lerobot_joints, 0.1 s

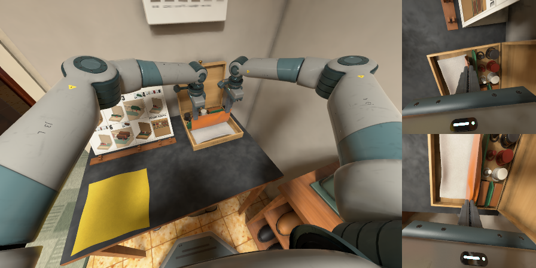R joints 99 39 -107 80 -86 73 -58, 743 -299 120, 15 2 -99, 98 14 15, 2. L joints 100 -5 -110 62 100 -73 -17, 716 -104 120, 16 2 -99, 98 14 16, 3. Torso joints 607. Head -11 46. Camera 136 -18 593, 68 -14 -72, -20 -98 0
{"right_j1.pos": 99.4, "right_j2.pos": 39.1, "right_j3.pos": -107.2, "right_j4.pos": 79.8, "right_j5.pos": -85.8, "right_j6.pos": 72.9, "right_j7.pos": -58.3, "right_grip.pos": 2, "left_j1.pos": 100.2, "left_j2.pos": -5.0, "left_j3.pos": -110.3, "left_j4.pos": 61.7, "left_j5.pos": 100.3, "left_j6.pos": -73.4, "left_j7.pos": -17.0, "left_grip.pos": 2, "t1.pos": 607.0, "pan.pos": -11.5, "tilt.pos": 45.8}

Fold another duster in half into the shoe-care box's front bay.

{"right_j1.pos": 99.0, "right_j2.pos": 45.5, "right_j3.pos": -108.4, "right_j4.pos": 92.8, "right_j5.pos": -95.4, "right_j6.pos": 65.0, "right_j7.pos": -49.0, "right_grip.pos": 0, "left_j1.pos": 102.4, "left_j2.pos": -3.7, "left_j3.pos": -114.6, "left_j4.pos": 74.8, "left_j5.pos": 91.9, "left_j6.pos": -67.5, "left_j7.pos": -2.9, "left_grip.pos": 0, "t1.pos": 606.9, "pan.pos": -11.6, "tilt.pos": 45.8}
